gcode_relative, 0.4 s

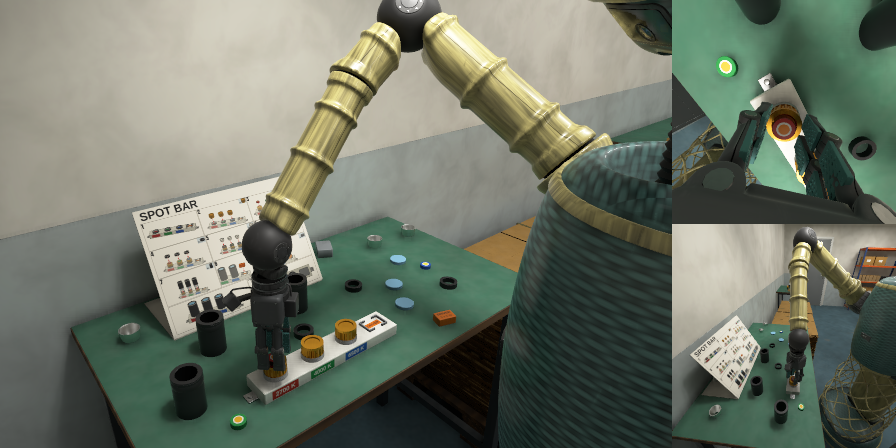R 607 34 881, 0 0 -100, 41 -91 1, 42. Base. Camera 111 634 1496, 47 -78 -41, -86 -51 0

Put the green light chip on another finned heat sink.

G91 G1 X0.3 Y1.9 Z16.6 A0.0 B0.0 C-1.0 S50.0
